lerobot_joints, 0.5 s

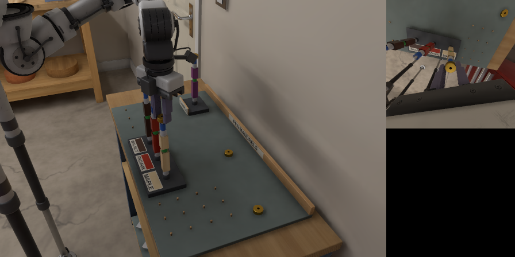R joints -22 109 82 119 70 88 -125, 550 -265 239, 0 0 -100, 45 -89 0, 25. Torso joints 664. Base. Camera 391 -927 685, 28 76 -58, 94 -34 0
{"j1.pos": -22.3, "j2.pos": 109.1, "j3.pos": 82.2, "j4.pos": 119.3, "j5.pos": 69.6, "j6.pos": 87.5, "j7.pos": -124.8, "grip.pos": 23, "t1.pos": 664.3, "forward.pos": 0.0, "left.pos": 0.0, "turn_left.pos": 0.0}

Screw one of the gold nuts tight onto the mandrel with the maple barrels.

{"j1.pos": -21.6, "j2.pos": 104.1, "j3.pos": 80.3, "j4.pos": 119.8, "j5.pos": 73.1, "j6.pos": 91.3, "j7.pos": -92.0, "grip.pos": 0, "t1.pos": 664.0, "forward.pos": 0.0, "left.pos": 0.0, "turn_left.pos": 0.0}
